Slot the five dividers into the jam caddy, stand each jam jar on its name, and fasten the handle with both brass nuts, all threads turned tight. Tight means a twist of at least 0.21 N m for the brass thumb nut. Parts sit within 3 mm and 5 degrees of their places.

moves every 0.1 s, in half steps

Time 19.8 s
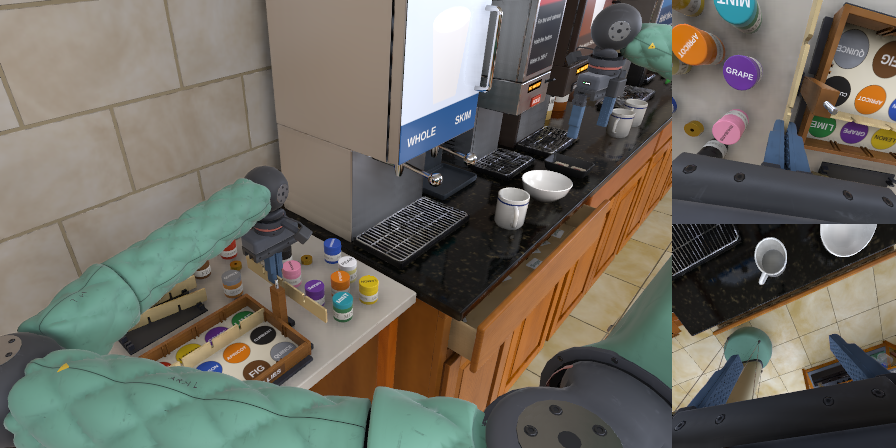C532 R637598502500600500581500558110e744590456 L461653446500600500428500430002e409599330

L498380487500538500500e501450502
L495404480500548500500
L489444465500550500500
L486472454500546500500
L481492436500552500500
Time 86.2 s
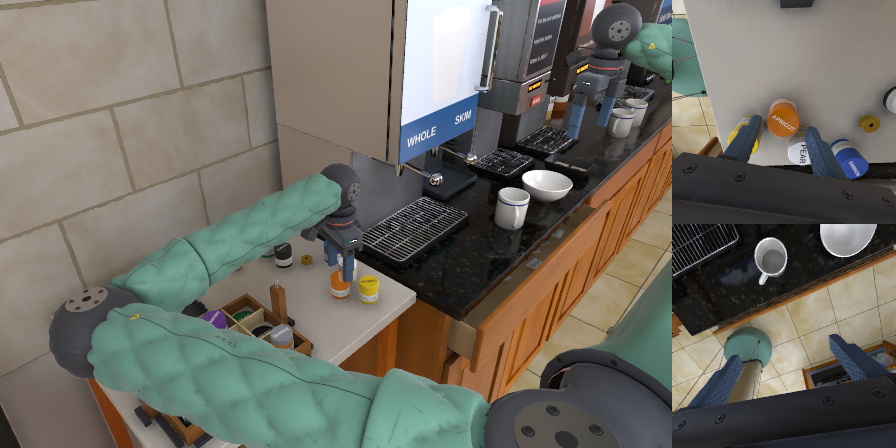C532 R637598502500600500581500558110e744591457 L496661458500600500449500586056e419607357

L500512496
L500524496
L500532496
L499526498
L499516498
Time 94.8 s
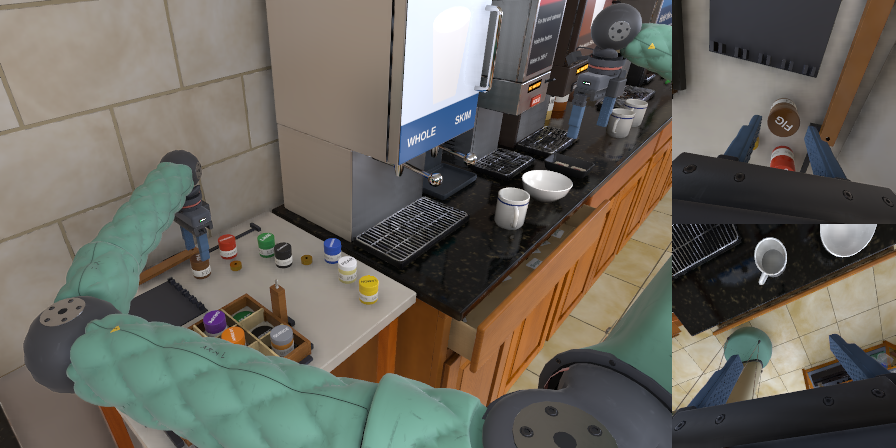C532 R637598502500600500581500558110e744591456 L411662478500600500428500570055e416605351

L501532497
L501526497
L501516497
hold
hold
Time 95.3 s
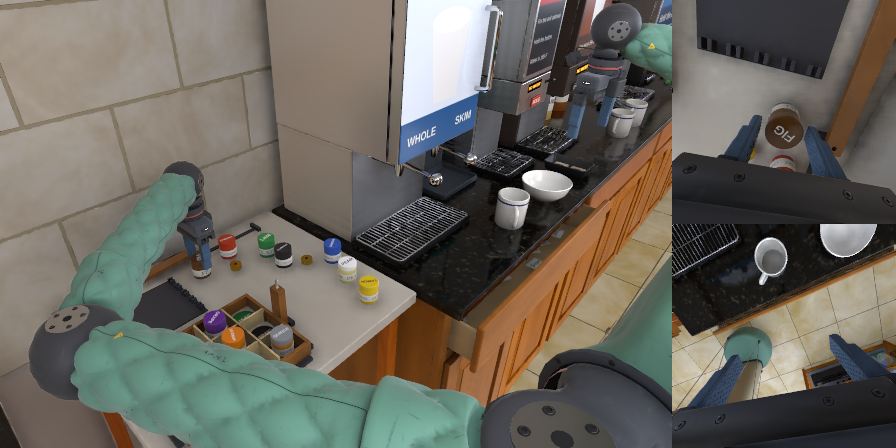C532 R637598502500600500581500558110e744591456 L411668478500600500428500570055e416608351

hold
L498498496502500499482
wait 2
L501496497
hold
L501496497500500500493
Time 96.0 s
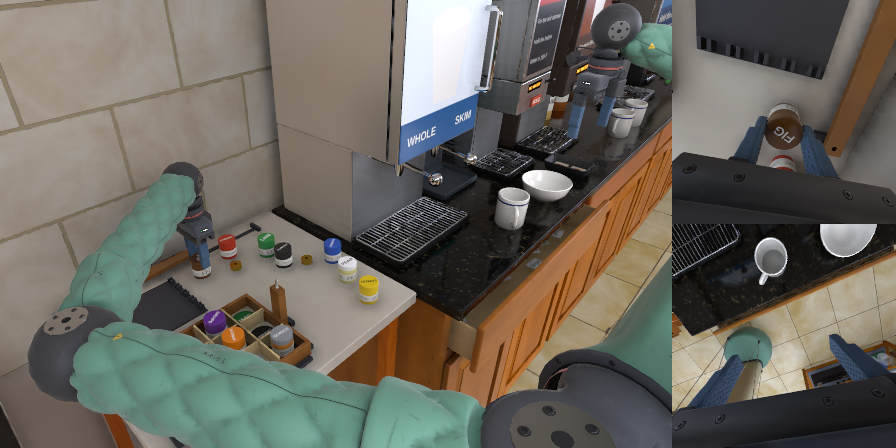C532 R637598502500600500581500558110e744591456 L411668478500600500428500570042e416609350

hold
hold
L502484495
L508470489
L530458467e493482486
L555456441
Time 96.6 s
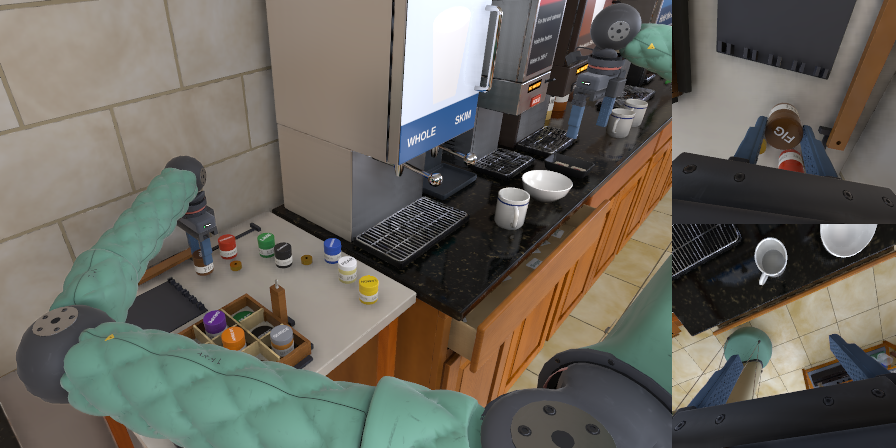C532 R637598502500600500581500558110e744591456 L415662474500600500428500570042e415606348

L577460417
L590468403e480498438
L595470394e480494429
L590470390e483494430
L582474383e484494423
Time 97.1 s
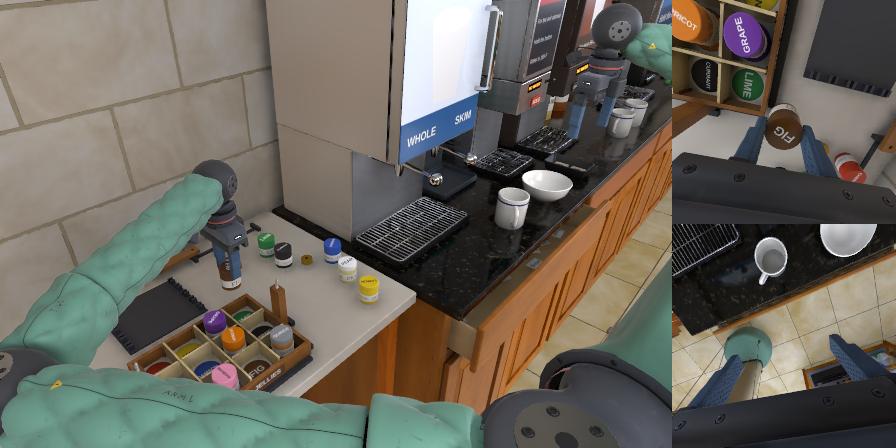C532 R637598502500600500581500558110e744591456 L438655449500600501428499570042e409603327

L573472378e486494418
L562472370e487496408
L553472364e491496402
L543478362e494494395
L536484363e500494397
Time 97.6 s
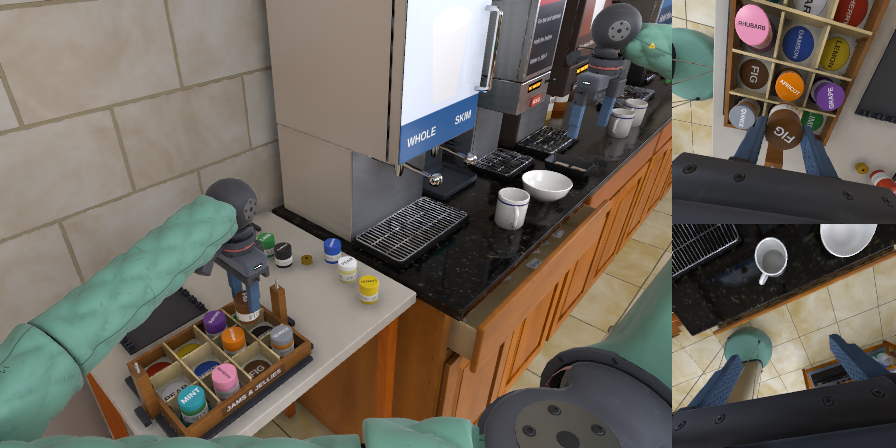C532 R637597502500600500581500558110e744590456 L452648416500600501428499570042e406601301

L528504387e503504411
L521526413e504514433
L512534449e504510462
L505534475
L501516493
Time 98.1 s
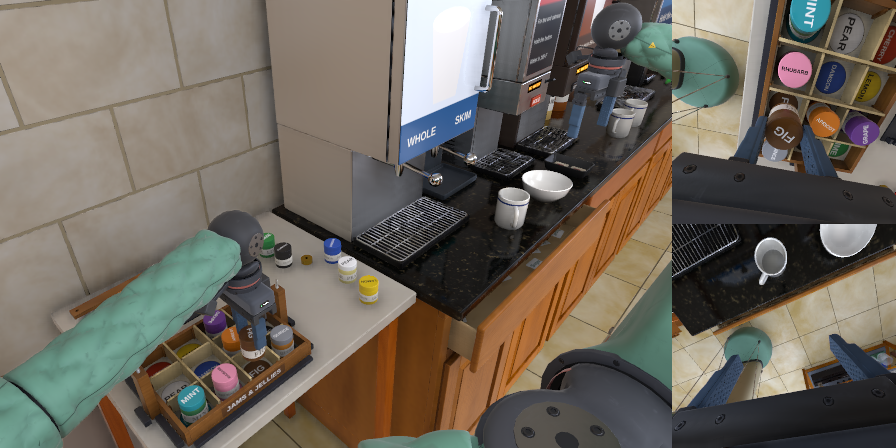C532 R637598502500600500581500558110e744590456 L456655401500600500428500570042e407602285

hold
hold
hold
L501512497
L499530498
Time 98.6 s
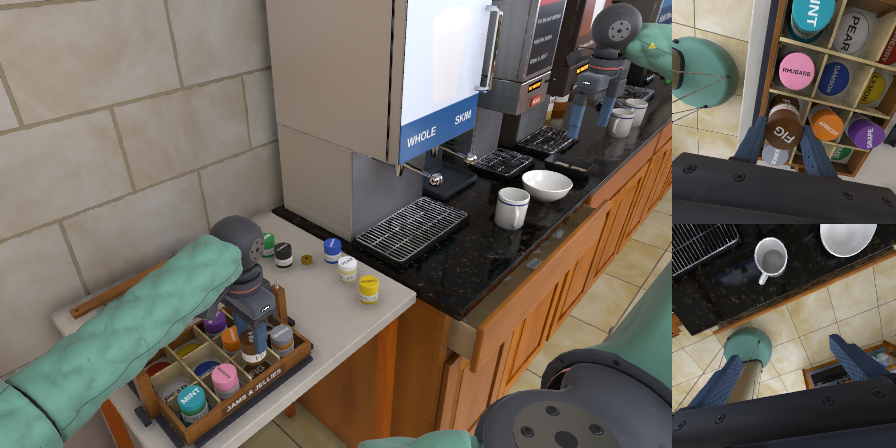C532 R637598502500600500581500558110e744590456 L456657401500600500428500570042e407603284

L499542498
L499542498
L501530497
L500518496
L500506496
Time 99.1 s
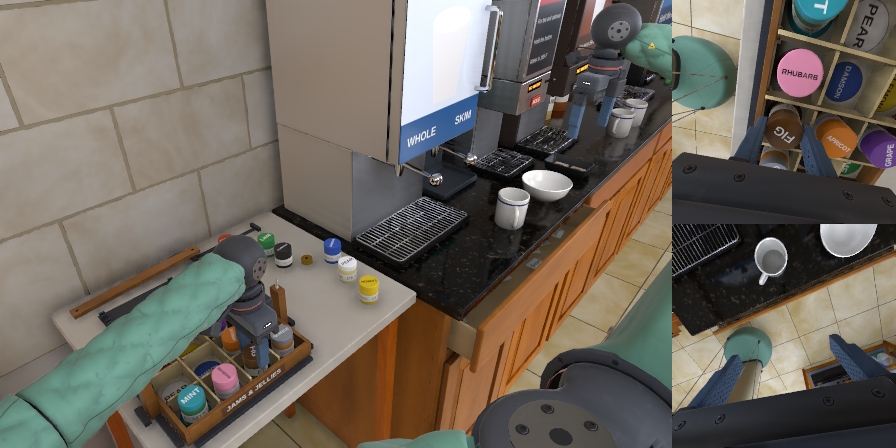C532 R637598502500600500581500558110e744590456 L456666401500600500428500570042e407606284

hold
hold
L499498498
hold
hold
hold
L501498497
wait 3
L499500498500500500513
hold
hold
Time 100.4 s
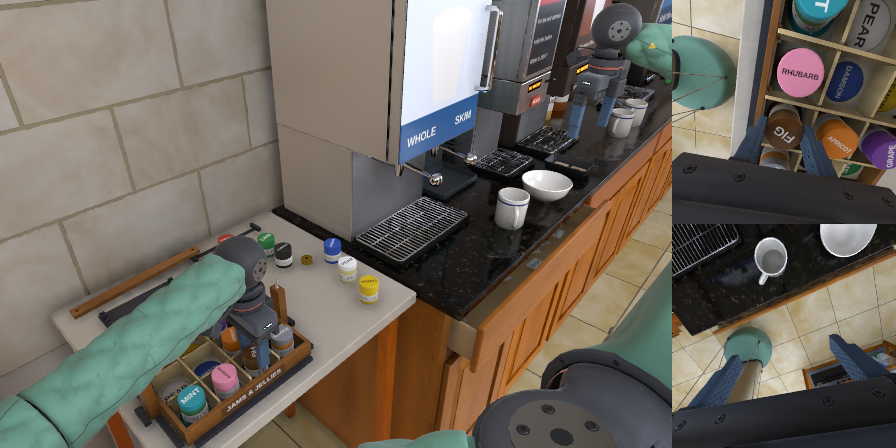C532 R637598502500600500581500558110e744590456 L456666401500600500428500570046e407607284

hold
L498498496
hold
L500490496
L501480497
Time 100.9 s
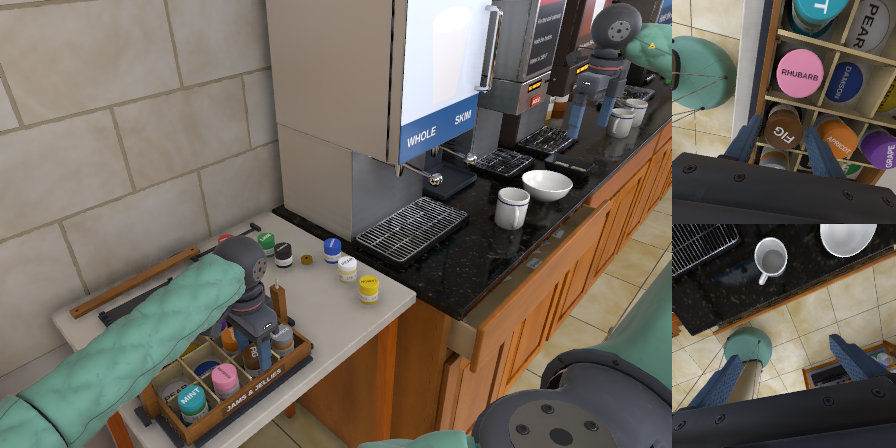C532 R637598502500600500581500558110e744590456 L456665401500600500428500570055e407607284

L510472506
L528468524
L553472547e493494584
L577482573e496496625
L592494586
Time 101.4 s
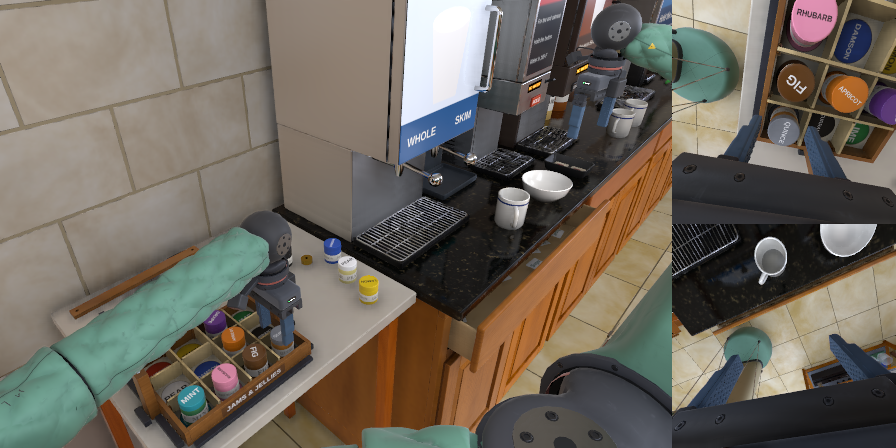C532 R637598502500600500581500558110e744591457 L469660413500600500428500570055e406605299

L600498593
L601502590
L604504591
L601502590e537508649
L600502593
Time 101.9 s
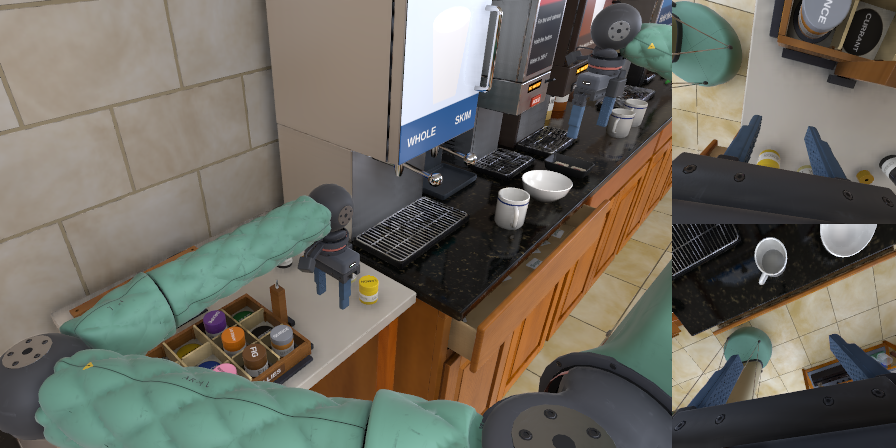C532 R637598502500600500581500558110e744591457 L495661437500600500428500570055e412608338

L591502584
L583502572
L562498556
L540498536
L520498517
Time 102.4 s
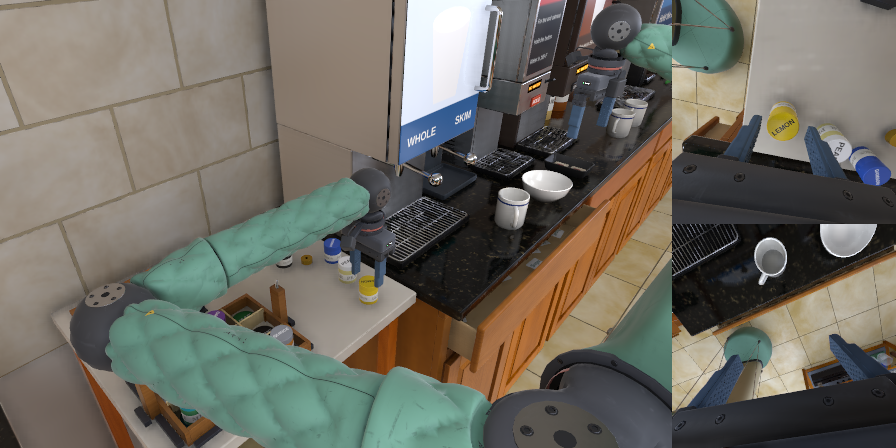C532 R637598502500600500581500558110e744591457 L512662453500600500428500569055e422610362

hold
hold
hold
hold
L501512497
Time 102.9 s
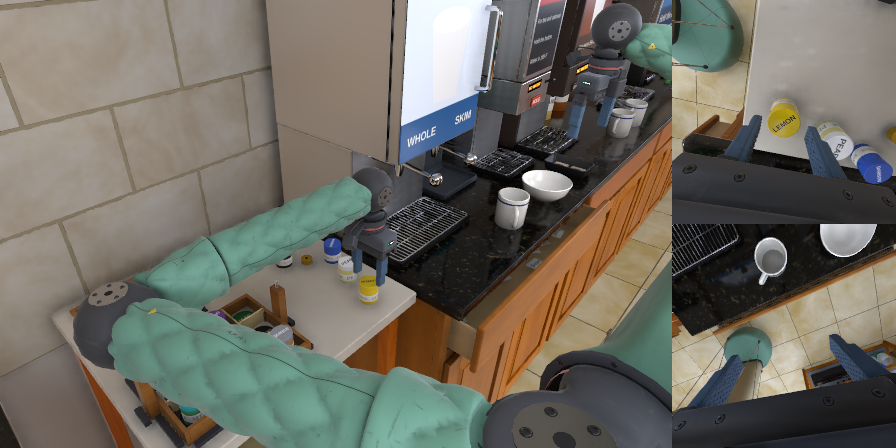C532 R637598502500600500581500558110e744591457 L512662453500600500428500570055e423610364

L501524497e505512506
L499530498e505512506
L499526498
L500518496
hold
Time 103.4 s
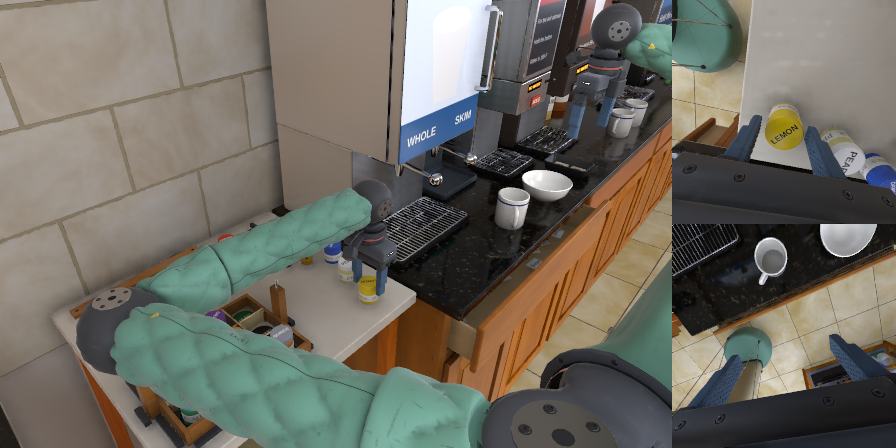C532 R637598502500600500581500558110e744590457 L512668453500600500428500570055e423612364

hold
hold
hold
L499496498
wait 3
L500496496501500502482
hold
L501498497500500500500
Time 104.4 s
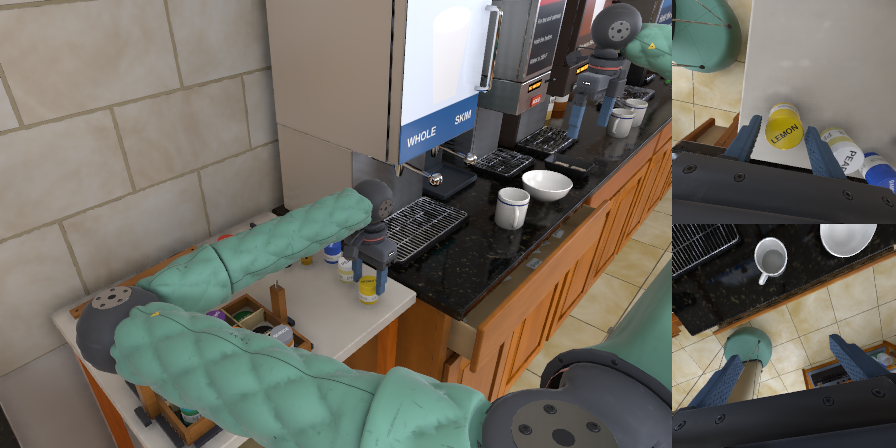C532 R637598502500600500581500558110e744590457 L512668453500600500428499570047e423612364

L499498498
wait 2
L501498497500500500493
hold
L500498496500500500504
L498498496
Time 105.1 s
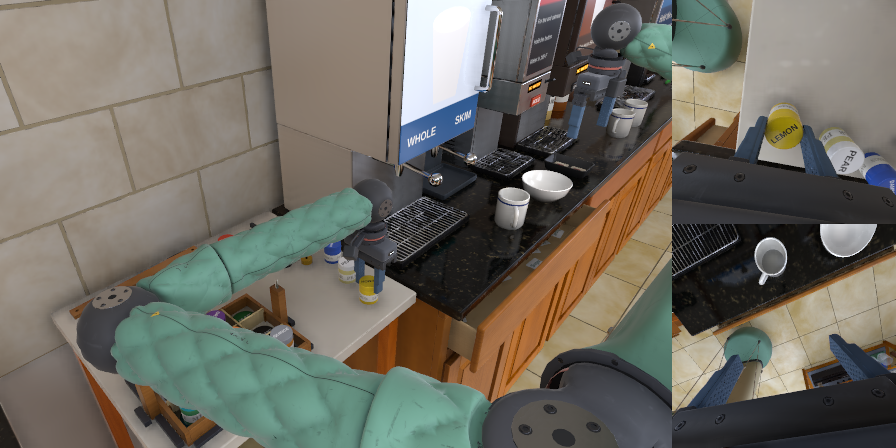C532 R637598502500600500581500558110e744590457 L512668453500600500428500570042e423612364

hold
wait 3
L501482497
L498462496
L496424496
L492392493
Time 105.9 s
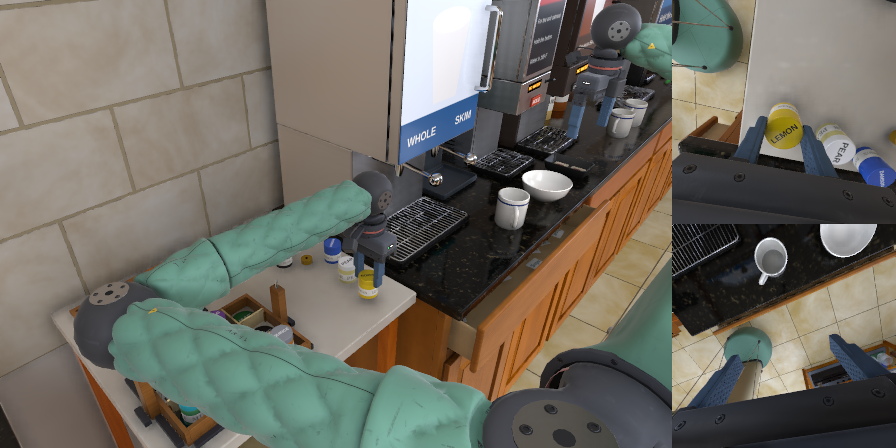C532 R637598502500600500581500558110e744590457 L512661453500600500428500570042e423609364

L481366489e493436495
L466368481e487434482
Re496492504 L443384471e479444459
L422420461e471464438
L398456453
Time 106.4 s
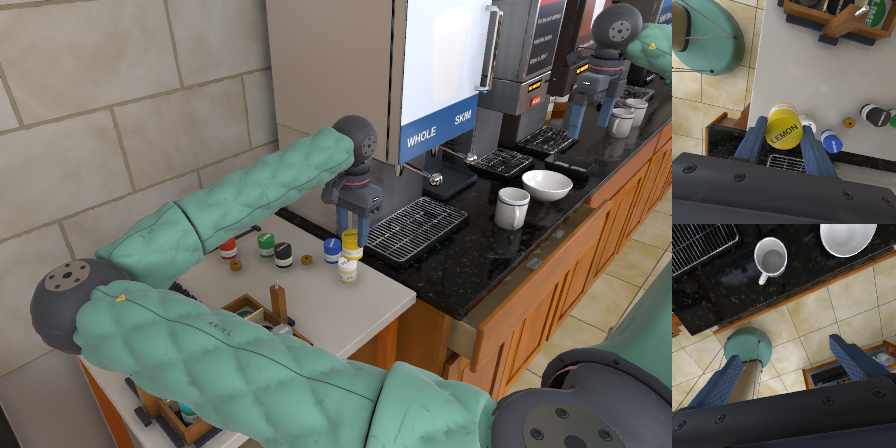C532 R637598502500600500581500558110e744590457 L501632448500600500428500570042e417594354

L380484444
L368498438
L370500438e469510390
L370500438e475506387
L370500438e479506392
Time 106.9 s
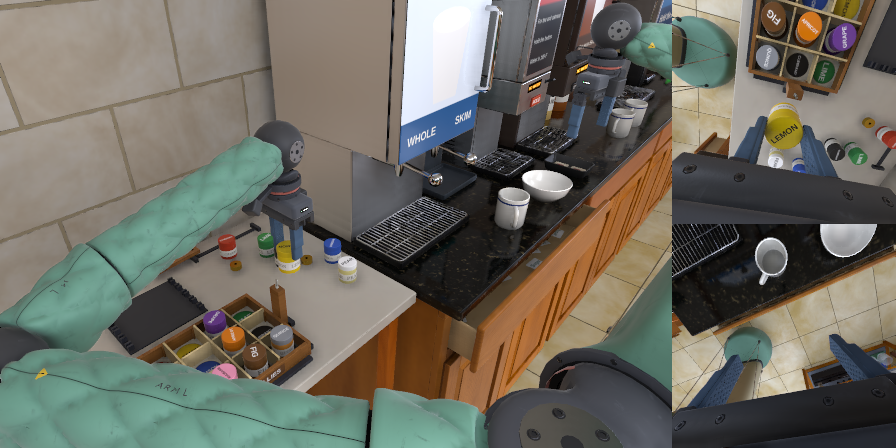C532 R637597502500600500581500558110e744591456 L468631433500600500428500570042e408595323

L370500438e486510397
L369496440e491500402
L371510439
L375510442
L391538447
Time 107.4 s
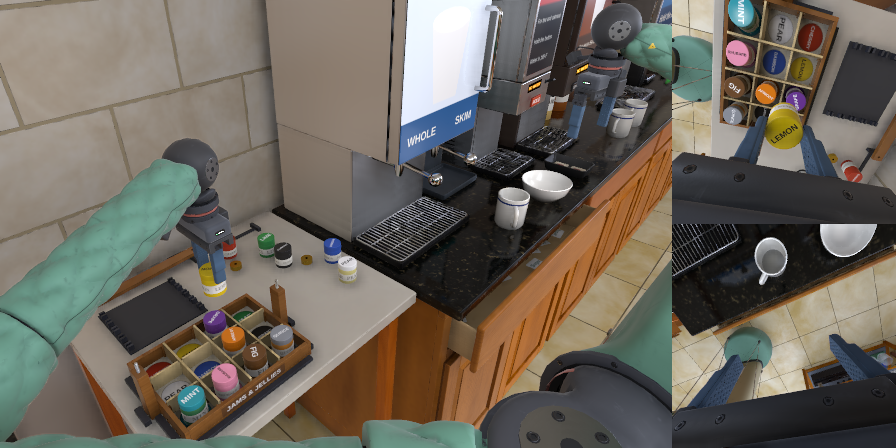C532 R637598502500600500581500558110e744591456 L434632418500600500428500570042e406597296

L417568459
L445590471e503526470
L470592484
L488568495
L496546496
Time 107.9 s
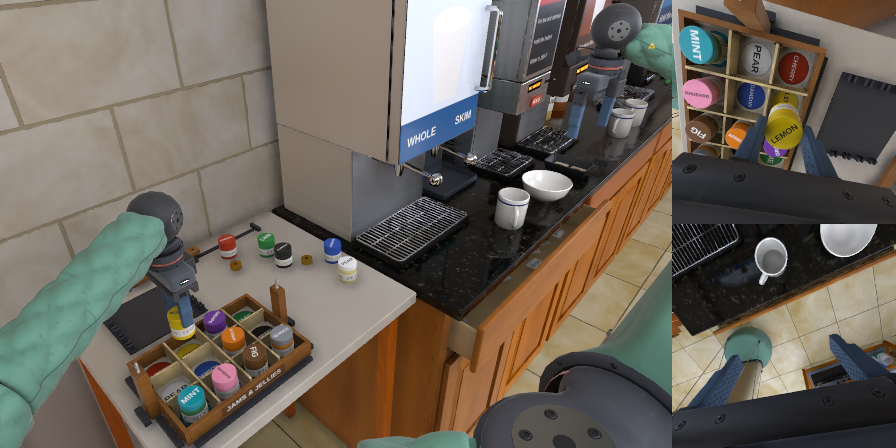C532 R637598502500600500581500558110e744591456 L421653412500600500428500570042e407603286

L500518496
hold
hold
hold
L500514500
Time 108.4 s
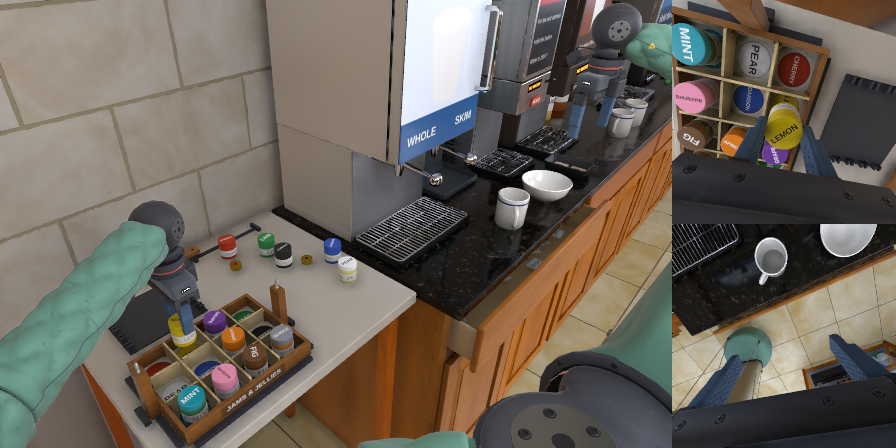C532 R637598502500600500581500558110e744591456 L421655412500600500428500570042e407604286

L500530500
L499542498
L501540497
L501530497
L501518497
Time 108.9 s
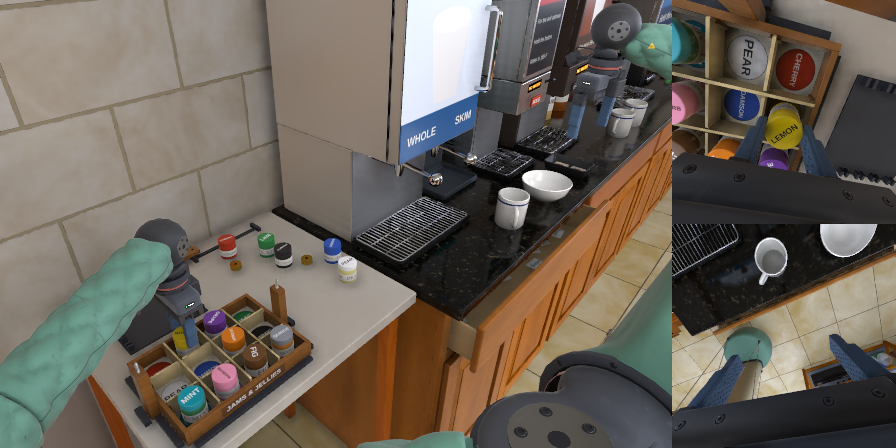C532 R637598502500600500581500558110e744591456 L421665412500600500428500570042e407607286

hold
hold
hold
L499498498500500500514
hold
hold
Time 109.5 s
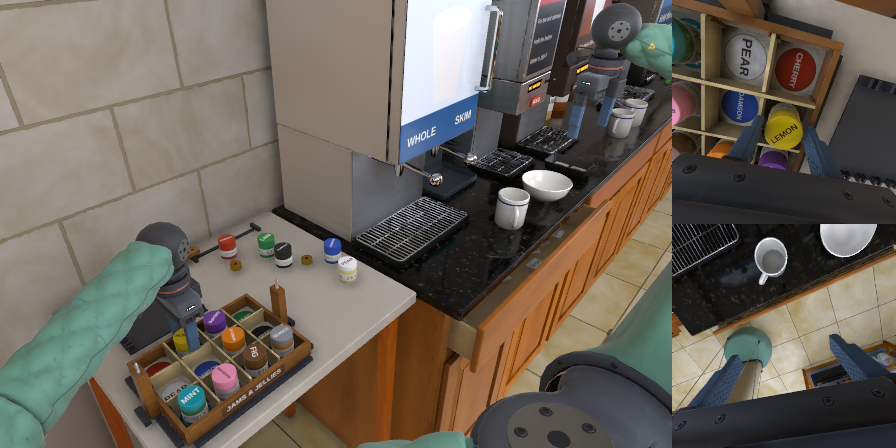C532 R637598502500600500581500558110e744591456 L421666412500600500428500570056e407608286

hold
L500496496
L500488496
L502476499
L509460513e496486524
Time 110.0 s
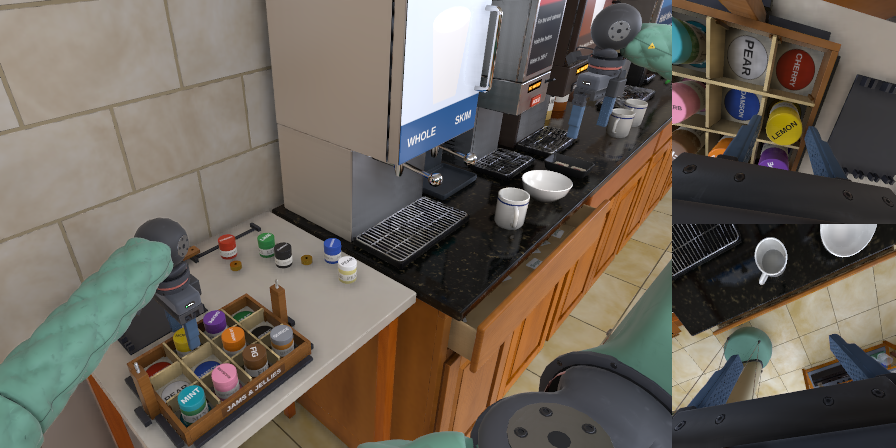C532 R637598502500600500581500558110e744591456 L421663412500600500428500570056e407607286

L519452533
L535462565
L550478596
L559496613e503510631
L564504618e509510634
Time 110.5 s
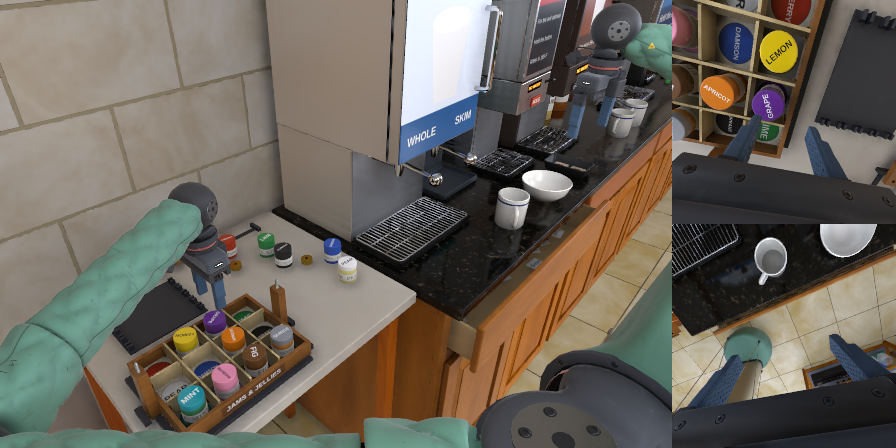C532 R637598502500600500581500558110e744590456 L432657434500600500428500570056e406606307

L563508616e516508635
L563508616e523512636
L561504613e530512631
L563506616e538512633
L561506617e544510632
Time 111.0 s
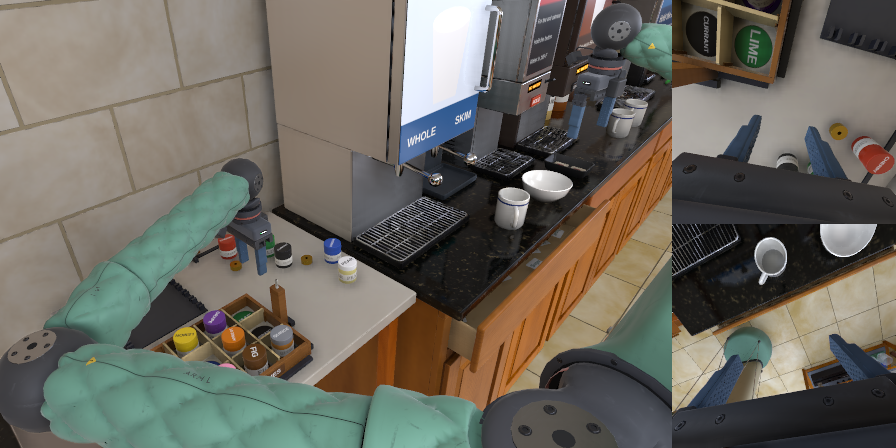C532 R637598502500600500581500558110e744590456 L449660465500600499428501570056e412608340

L559506614e549508625
L553506597e548510610
L545502580e546504596
L530502555
L517498534
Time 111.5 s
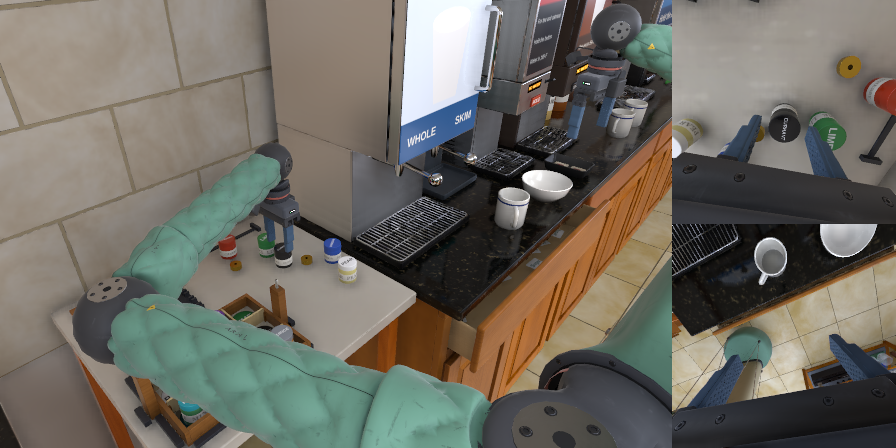C532 R637598502500600500581500558110e744591457 L460661487500600499428500570056e423608364

L506498513
L503498501
hold
hold
L501512497
